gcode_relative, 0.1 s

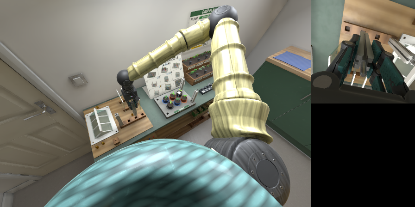R 581 -75 1065, 0 1 -100, -8 100 1, 23. Base. Head -25 53. Camera 117 -31 1665, 54 -25 -80, -42 -91 0

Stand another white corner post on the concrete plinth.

G91 G1 X3.3 Y-24.2 Z2.0 A0.0 B0.0 C0.0 S13.6
